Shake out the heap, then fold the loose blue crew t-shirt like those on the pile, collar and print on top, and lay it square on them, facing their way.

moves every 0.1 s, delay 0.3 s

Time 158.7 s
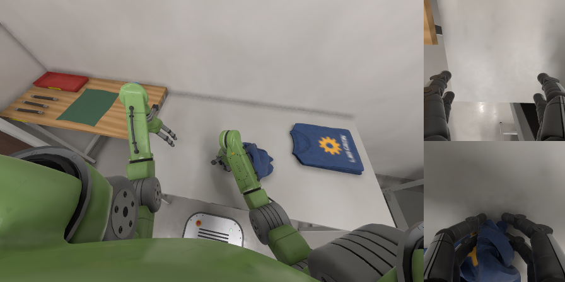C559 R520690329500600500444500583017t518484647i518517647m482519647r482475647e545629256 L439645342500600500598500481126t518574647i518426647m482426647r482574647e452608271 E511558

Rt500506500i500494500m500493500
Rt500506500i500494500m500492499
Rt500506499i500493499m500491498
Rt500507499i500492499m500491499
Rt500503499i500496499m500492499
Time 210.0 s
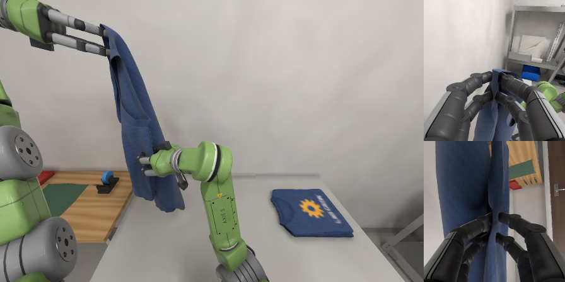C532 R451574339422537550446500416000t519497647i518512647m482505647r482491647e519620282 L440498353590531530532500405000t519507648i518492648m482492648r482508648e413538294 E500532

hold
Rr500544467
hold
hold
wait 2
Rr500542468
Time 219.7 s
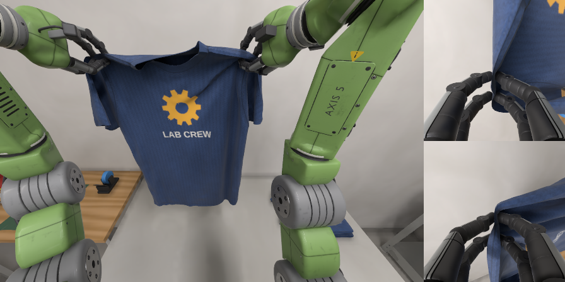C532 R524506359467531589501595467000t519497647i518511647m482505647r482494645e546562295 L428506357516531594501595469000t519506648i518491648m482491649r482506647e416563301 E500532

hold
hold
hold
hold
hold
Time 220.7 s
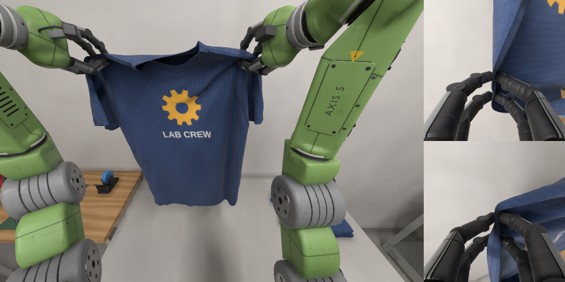C532 R524506359467531589501595467000t519497647i518511647m482505647r482494645e546562295 L428506357516531594501595469000t519506648i518491648m482491649r482506647e416563301 E500532

hold
hold
hold
hold
hold
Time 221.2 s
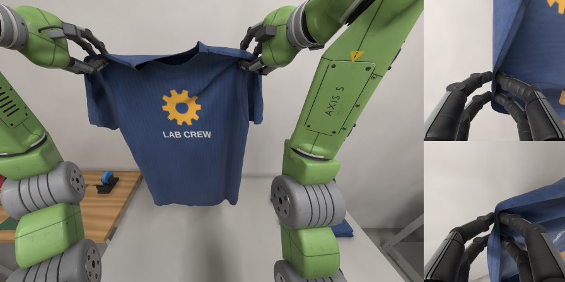C532 R524506359467531589501595467000t519497647i518511647m482505647r482494645e546562295 L428506357516531594501595469000t519506648i518491648m482491649r482506647e416563301 E500532

R504475508 L499475508
R506455516 L497454516
R506463511 L499463511
R504491502 L500491502
R502531493 L500531493
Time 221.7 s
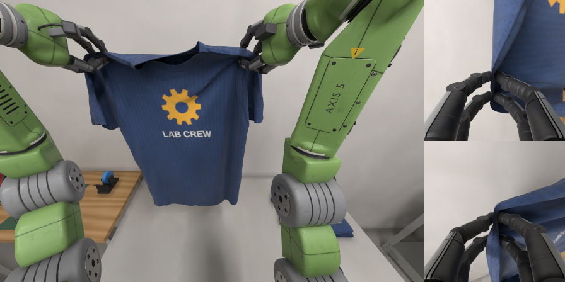C532 R524499361467531589501594467000t519497647i518511647m482505647r482494645e547553297 L427499360516531594501595468000t519506648i518491648m482491649r482506647e417553302 E500532

R501564487 L500564487
R500581485 L499581485
R500562487 L500562487
R501529493e500526494 L501529493e499529500
R502485500 L502485500
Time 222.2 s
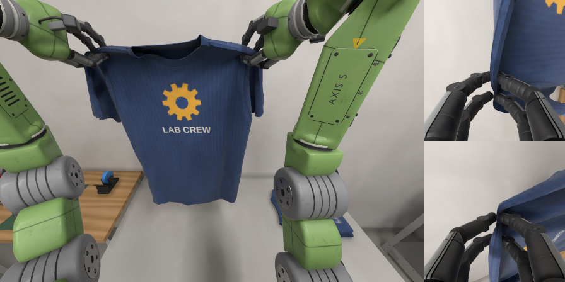C532 R525511361467530589500595468000t519497647i518511647m482505647r482494645e547573295 L427511359516530594501595469000t519506648i518491648m482491649r482506647e416573300 E500532

R503447508 L502447508
R503424512 L502424511
R502425510 L502425510
R502452503 L501453504e508457495
R501488496 L501489497
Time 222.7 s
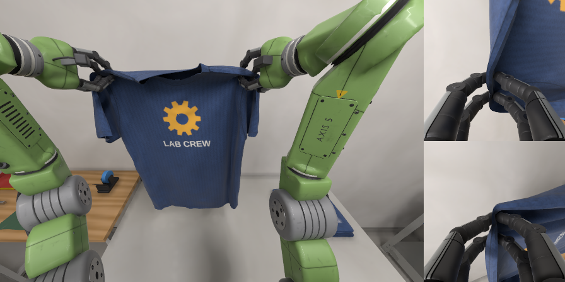C532 R525512361467531589501595467000t519497647i518511647m482505647r482494645e547569296 L426512359516531594501595469000t519506648i518491648m482491649r482506647e416569301 E500532

R501529492 L500529492
R500557490 L500557489
R500570489 L500571489
R501564489 L501565489
R502539491 L501539492
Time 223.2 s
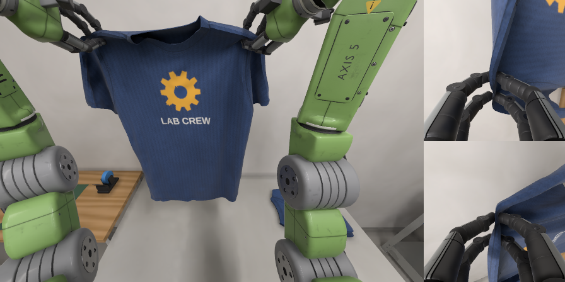C532 R525498362467531589501595467000t519497647i518511647m482505647r482494645e547555297 L427498361516531594500595468000t519506648i518491648m482491649r482506647e418555300 E500532

R502508495 L501508495
R502474497 L501474497
R502455499 L501455498
R502457499 L501457498
R501470498 L501471498
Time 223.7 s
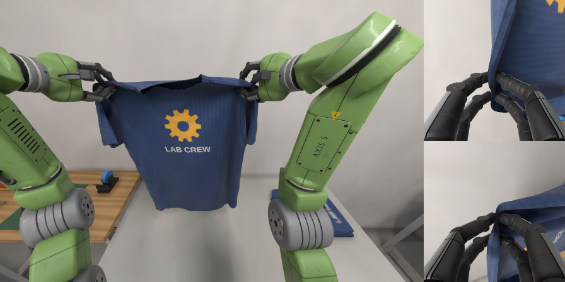C532 R525521359467530589500595468000t519497647i518510647m482505647r482494645e547575294 L426521357516530594501595469000t519506648i518491648m482491649r482506647e417575297 E500532

R501484498 L501485498
hold
R502499498
hold
hold
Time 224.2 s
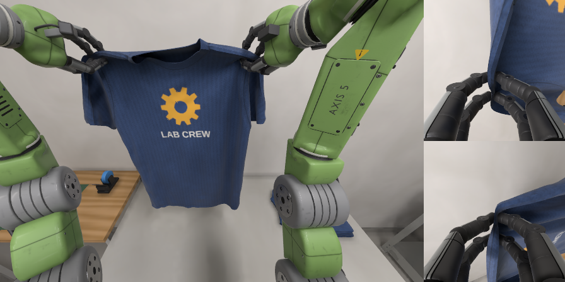C532 R525505359467531589501594467000t519497647i518510647m482505647r482494645e547562295 L427505357516531594501595468000t519506648i518491648m482491649r482506647e418562296 E500532

hold
hold
hold
hold
hold
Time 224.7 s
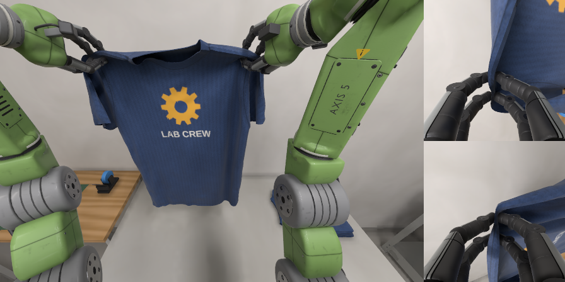C532 R525505359467531589501595467000t519497647i518510647m482505647r482494645e547562295 L427505357516531594501595469000t519506648i518491648m482491649r482506647e418562296 E500532

hold
hold
hold
hold
hold
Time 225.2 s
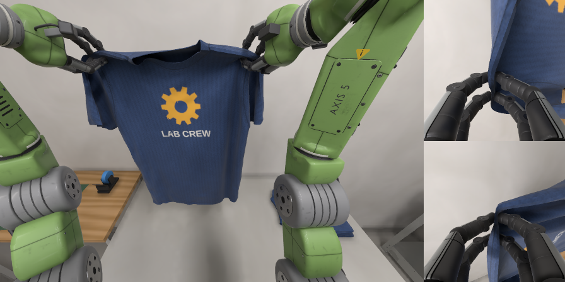C532 R525505359467531589501595467000t519497647i518510647m482505647r482494645e547562295 L427505357516531594501595469000t519506648i518491648m482491649r482506647e418562296 E500532

hold
hold
hold
hold
hold
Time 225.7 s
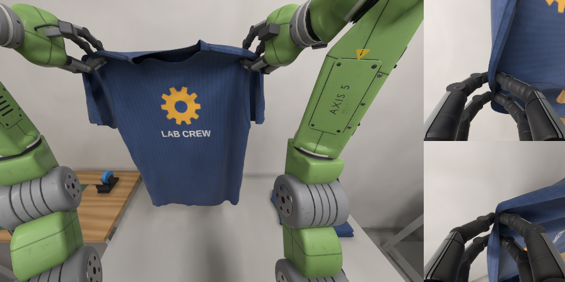C532 R525505359467531589501595467000t519497647i518510647m482505647r482494645e547562295 L427505357516531594501595469000t519506648i518491648m482491649r482506647e418562296 E500532

hold
hold
hold
hold
hold
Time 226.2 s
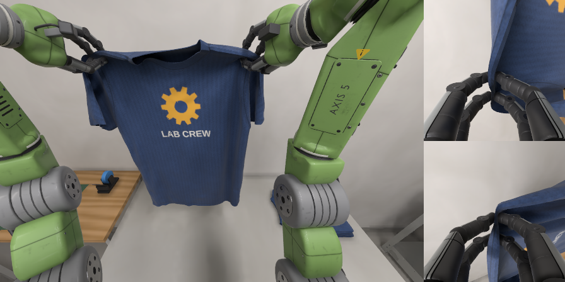C532 R525505359467531589501595467000t519497647i518510647m482505647r482494645e547562295 L427505357516531594501595469000t519506648i518491648m482491649r482506647e418562296 E500532

hold
hold
hold
hold
hold
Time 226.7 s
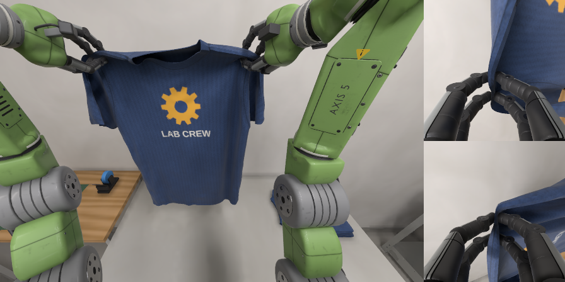C532 R525505359467531589501595467000t519497647i518510647m482505647r482494645e547562295 L427505357516531594501595469000t519506648i518491648m482491649r482506647e418562296 E500532

hold
hold
B500500506
B499499515
B499497527
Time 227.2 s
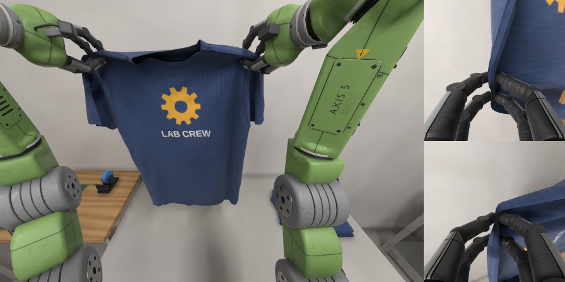C532 R525505359467531589501595467000t519497647i518510647m482505647r482494645e547562295 L427505357516531594501595469000t519506648i518491648m482491649r482506647e418562296 E500532

B498496538
B498496548
B498495556
B498494564
Lm500548462 B497494571
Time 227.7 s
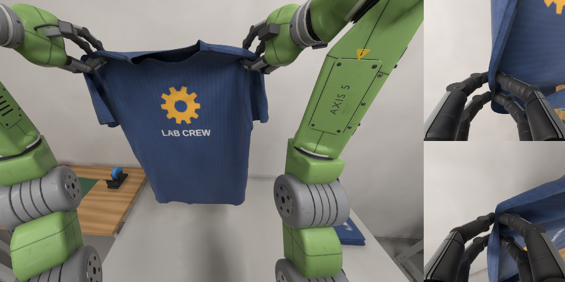C532 R525505358467531589501595467000t519497647i518510647m482505647r482494645e545562295 L427505357516531594501595469000t519506648i518491648m482491649r482506647e416562294 E500532

B497493576
B497493580
B497493582
B496493581
B496492580
